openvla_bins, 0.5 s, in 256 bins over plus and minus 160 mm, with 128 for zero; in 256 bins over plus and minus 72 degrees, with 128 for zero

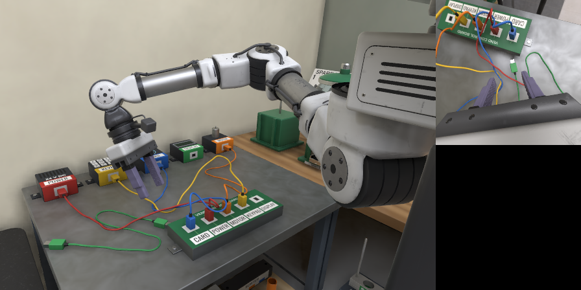R -153 96 702, 39 91 18, -35 32 -88, 55. Base. Camera 1286, 3 -93 -36

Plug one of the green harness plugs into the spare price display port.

144 142 115 128 128 128 128 128 128 128
